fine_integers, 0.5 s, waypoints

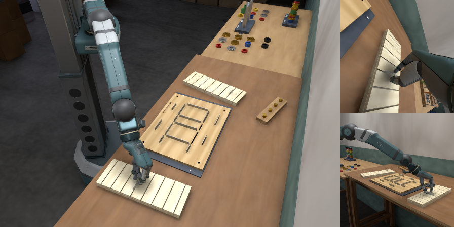R 253 -764 40, -25 -26 -93, 62 -79 6, 4, tips 15 33 125, 16 61 126, 6 43 74. Base. Camera 321 -1260 769, 6 74 -66, 100 -8 0
25260,-76407,4027,27764,9445,-4797,432,1483,3269,12455,1562,6055,12560,639,4347,7418,0,0,0

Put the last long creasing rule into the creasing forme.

25268,-76398,4037,27758,9462,-4775,0,1486,4141,12468,1679,5142,12586,636,4369,7402,-1,0,-1
